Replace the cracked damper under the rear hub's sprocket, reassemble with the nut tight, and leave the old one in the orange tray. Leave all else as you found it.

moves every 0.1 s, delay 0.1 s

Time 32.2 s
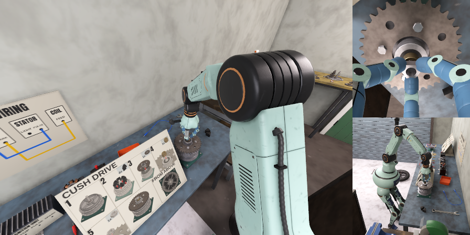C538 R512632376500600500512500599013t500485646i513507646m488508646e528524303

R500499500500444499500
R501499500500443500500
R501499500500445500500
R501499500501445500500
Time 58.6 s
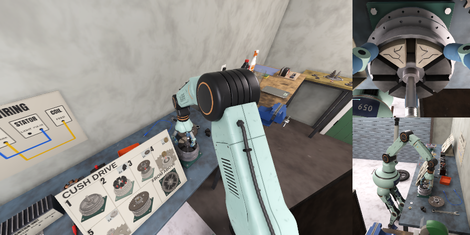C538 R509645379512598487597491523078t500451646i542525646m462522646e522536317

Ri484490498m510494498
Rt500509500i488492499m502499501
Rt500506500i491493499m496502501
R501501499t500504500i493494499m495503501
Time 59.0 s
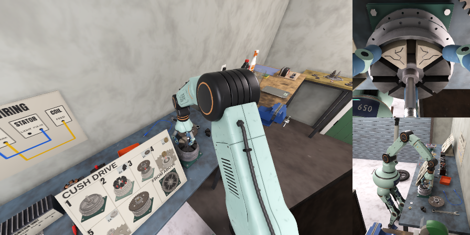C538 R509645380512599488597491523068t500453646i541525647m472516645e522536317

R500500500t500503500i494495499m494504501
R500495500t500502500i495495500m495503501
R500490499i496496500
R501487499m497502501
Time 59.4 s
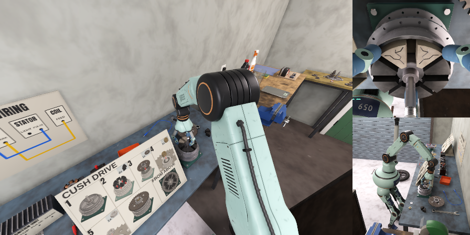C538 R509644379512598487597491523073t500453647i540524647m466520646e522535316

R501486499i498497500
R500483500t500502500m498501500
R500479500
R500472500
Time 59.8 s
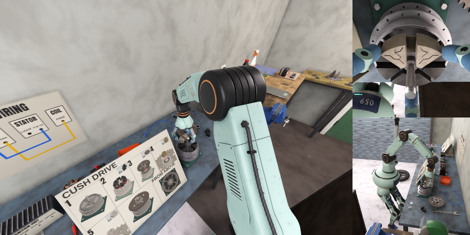C538 R509637379512598487597491523075t500452647i541525647m463521647e523532313

R500468500
R500472500
R500481499
R500489500t500502500
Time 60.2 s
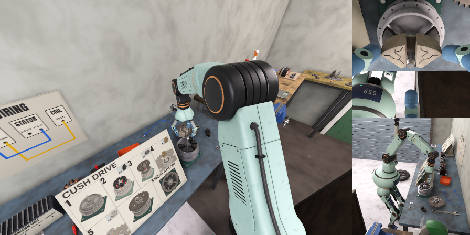C538 R509624379512598487597491523076t500452647i541525647m463521646e524529309

hold
hold
hold
R492500502500501500500
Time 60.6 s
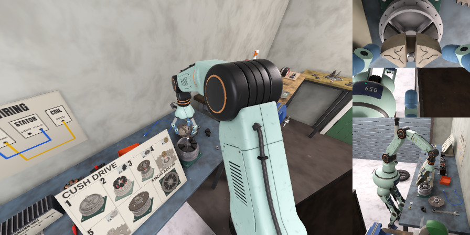C538 R509623379512598487597491523076t500452647i541524647m463521646e524529309

R482499505500503500500
R470499509499505500500
R459499512499506500500
R451500513499506500500
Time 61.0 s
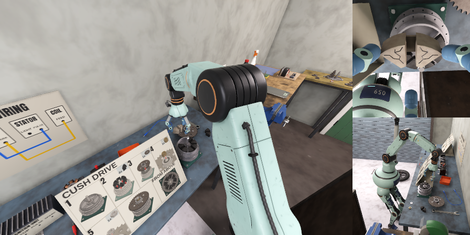C538 R496622383512598485598491517076t500452647i541524647m463521646e519534314

R448500512499507501500
R447500509499508501500
R447500505499508500500
R446501498499507500500
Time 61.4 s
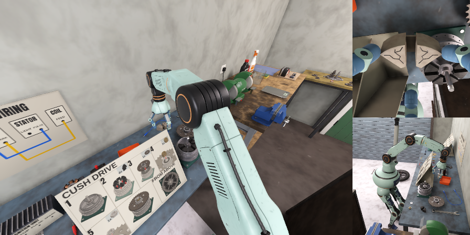C538 R473622387510598482599491505076t500452647i541524647m463521646e507547322

R447501490498507500500
R448500483498508500500
R452501478499508500500
R453504474499508500500
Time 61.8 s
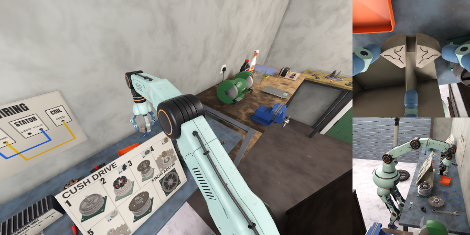C538 R450622380509597479599490494076t500452647i541524647m463521646e496556322

R456509473498508500500
R461522477498509499500
R470534482498510499500
R481542489498509500500
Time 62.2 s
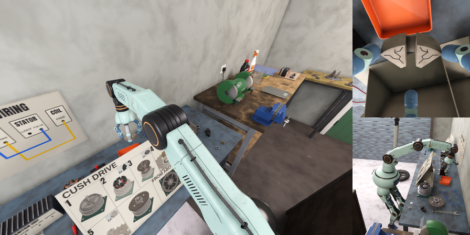C538 R434629370508597476598488483076t500452647i541524647m463521646e488562320

R491544495498507500500
R497536499499505500500
R499524500499503500500
R500511500500502500500
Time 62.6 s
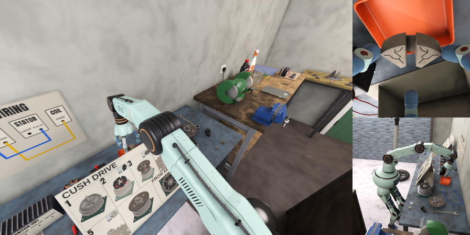C538 R430647368506596473595486473076t500452647i541524647m463521646e485570322

hold
hold
hold
R499510500
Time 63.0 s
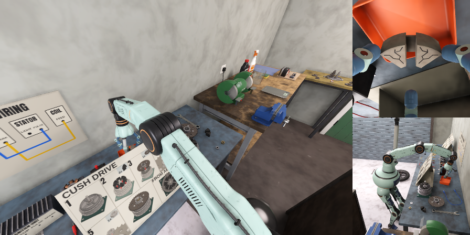C538 R430648368506596473595486472076t500452647i541524647m463521646e485570322

R498521500
R498527500
R499526500
R500522500
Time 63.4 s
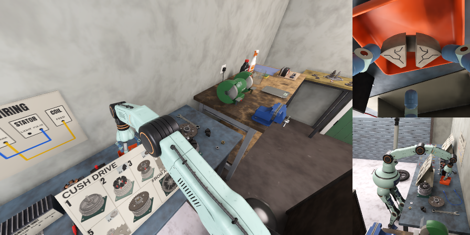C538 R430658368506596473595486472076t500452647i541524647m463521646e483575323

R500514500t500502500i499498500
R500507500t500501500i500499500
Rt500499500i501501500m499501500
Rt500497500i503502500m497502500
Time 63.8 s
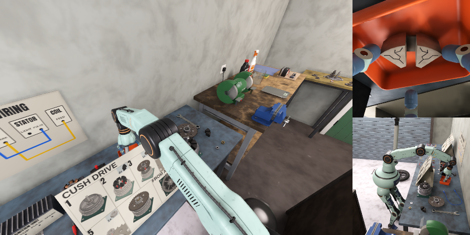C538 R430662368506596473595486472077t500451647i541525647m463521646e483576323

Rt500495500i504502500m496502500
Ri503501500
Rt500499500m495503500
Rt500501500
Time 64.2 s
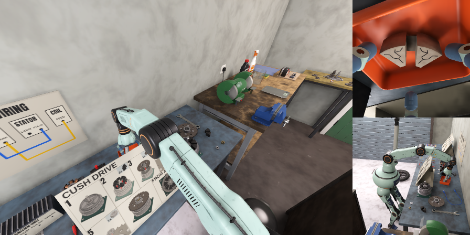C538 R430662368506596473595486472085t500447647i544526647m459524646e483576323

Ri500499500
hold
hold
R500493500
R500484500t500506500i495497500m505497501
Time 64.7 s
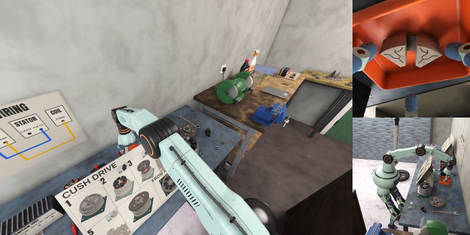C538 R430661368506596473595486472087t500448647i545526647m456525646e483576323

R500475500t500512500i490494500m511494501
R500467500t500512500i490494500m510494500
R501458500t500512500i490494500m511494500
R501451500t500503499i497498499m504498499
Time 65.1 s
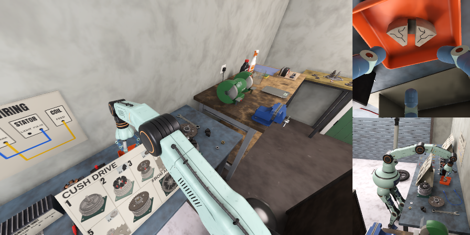C538 R430647368506596474595487472062t500461647i534520647m467519647e485570322

R502449500499499500500t500507498i492495498m509495498
R505453501500498500500t500503499i497498499m502498499
R517468507500495501500t500507499i493496498m507496498
R530482512501491502500t500500501i499500500m501500500
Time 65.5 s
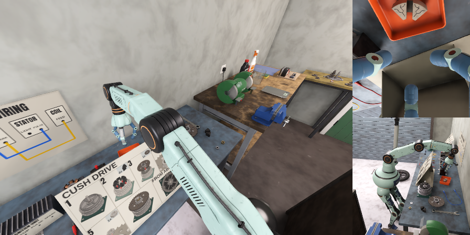C538 R433627369506596474596488476048t500467646i528516646m472516646e488563321

R541491517502487503500t500503500i494497499m506497499
R547497520502485504500t500499501i502501502m497502502
R549500520502485504500
R549500520503484504500m496502501
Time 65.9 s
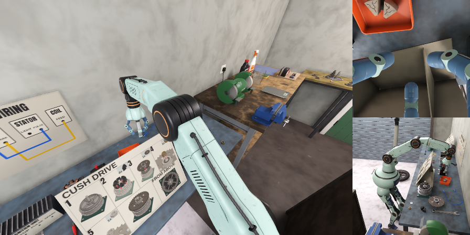C538 R453625377505597478600494497047t500468646i527516646m473516647e499551320

R549500521503484504500t500499500i501501500
R548500520502485503500
R549500520503485503500
R549500520503484503500
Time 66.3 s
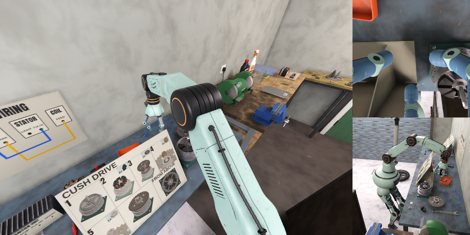C538 R475625387503598483598500520049t500467646i528517647m472516646e510545321

R550500521503484502500
R548500521503485502500
R549500521503484502500
R548500520503484502500
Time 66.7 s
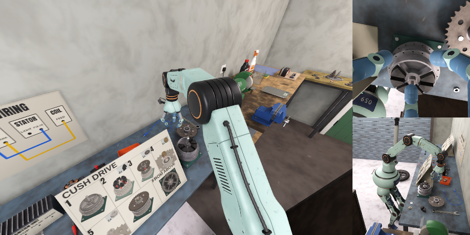C538 R496625396503599487590503544050t500467646i528517647m471516646e520542323

R550499520503484502500
R548499520503484502500
R549500521503484502500
R550501521504484501500
